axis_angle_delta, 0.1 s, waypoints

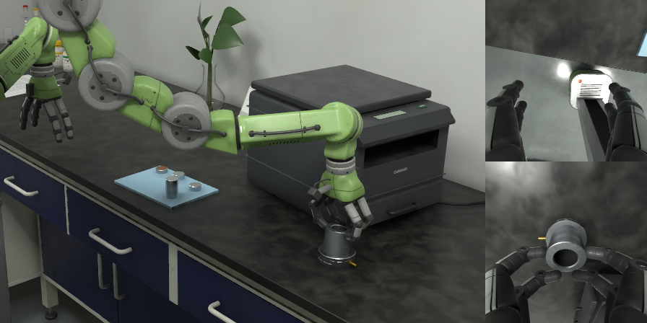R 471 -579 883, 12 -3 -99, 16 99 -1, 48, tips 20 -32 130, 18 32 130, -18 15 129, -18 -15 130. L 360 278 940, 0 0 -100, 0 -100 0, 126, tips 18 74 147, 18 -74 147, -18 -74 147, -18 74 147. Base. Camera -860 -1364 1630, 73 58 -36, 63 -78 2

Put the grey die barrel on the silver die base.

right position: -0.1 0.1 -0.3; rotation: 0.35 0.93 0.07 0.5; gripper: 3.4; thumb: 0.0 -0.1 0.1; index: 0.0 0.0 0.1; middle: 0.0 0.1 0.0; ring: 0.0 -0.1 0.0
left position: 0.0 0.1 0.0
base: 0.0 0.0 0.0
